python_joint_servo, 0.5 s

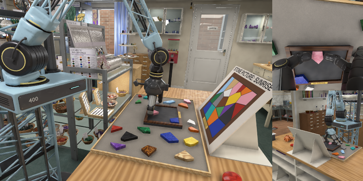R joints -27 32 7 119 0 31 -72, 515 315 34, -6 3 -100, -26 96 5, 35, tips 0 -30 158, 30 123 159, 0 28 160, -30 123 159. Torso joints 527. Camera 797 -408 383, -44 85 -30, 88 47 4
arm.servo_j([-0.474, 0.552, 0.122, 2.079, -0.008, 0.545, -1.249])
arm.gripper.move(0.035)
arm.move_thumb(0.000, -0.030, 0.158)
arm.move_index(0.030, 0.123, 0.159)
arm.move_middle(0.000, 0.028, 0.160)
arm.move_ring(-0.030, 0.123, 0.159)
torso.move(0.527)

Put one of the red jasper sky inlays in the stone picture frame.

arm.servo_j([-0.482, 0.541, 0.119, 2.080, -0.002, 0.554, -1.231])
arm.gripper.move(0.026)
arm.move_thumb(0.000, -0.025, 0.158)
arm.move_index(0.030, 0.125, 0.157)
arm.move_middle(0.000, 0.023, 0.160)
arm.move_ring(-0.030, 0.125, 0.156)
